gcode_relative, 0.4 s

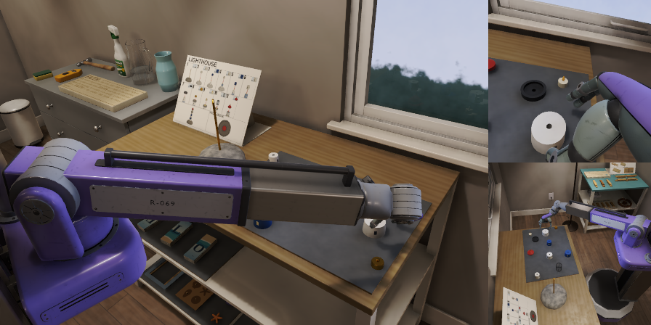R 719 -262 873, 0 47 -88, 100 0 0, 73, tips 15 4 122, 24 91 122, 6 92 123, -9 31 79, -18 32 71. Camera 23 -703 1565, 45 71 -54, 81 -58 -9

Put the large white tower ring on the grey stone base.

G91 G1 X-0.4 Y23.7 Z-31.2 A0.0 B0.0 C0.0 S62.4
M100 (thumb) 0.5 2.9 0.0
M100 (index) 0.0 -3.7 0.7
M100 (middle) -0.5 -2.2 0.0
M100 (ring) 0.1 -0.4 -0.6
M100 (little) -0.6 0.8 -0.2
